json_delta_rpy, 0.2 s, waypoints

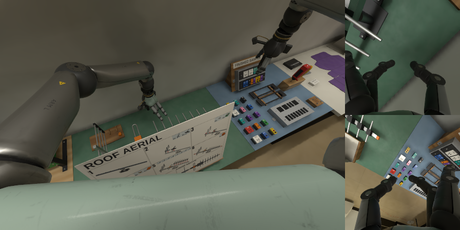R 632 -480 415, 0 0 -100, 86 -51 0, 27, tips 0 -23 145, 23 93 137, 0 21 146, -23 102 129. L 594 101 148, -8 4 -100, 61 79 -2, 33, tips 0 26 145, 23 -102 129, 0 -25 147, -23 -101 131. Base. Camera 126 -7 848, 52 -3 -86, -7 -100 0

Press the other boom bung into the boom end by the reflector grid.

{"right": {"position": {"x": -0.3, "y": 0.5, "z": 0.5}, "rotation": {"roll": 0.2, "pitch": -0.1, "yaw": 0.6}, "thumb": {"thumb_x": 0.0, "thumb_y": -0.1, "thumb_z": -0.1}, "index": {"index_x": 0.0, "index_y": 4.6, "index_z": -4.2}, "middle": {"middle_x": 0.0, "middle_y": -1.0, "middle_z": -0.4}, "ring": {"ring_x": 0.0, "ring_y": 0.1, "ring_z": -0.1}}, "left": {"position": {"x": 8.9, "y": 60.5, "z": -15.1}, "rotation": {"roll": 1.0, "pitch": 1.9, "yaw": 16.0}, "grip": 0.27, "thumb": {"thumb_x": 0.0, "thumb_y": 0.5, "thumb_z": -0.1}, "middle": {"middle_x": 0.0, "middle_y": 0.9, "middle_z": -0.1}, "ring": {"ring_x": 0.0, "ring_y": -1.0, "ring_z": -0.8}}, "base": {"forward": 0.1, "left": -0.3, "turn_left": 0.0}}
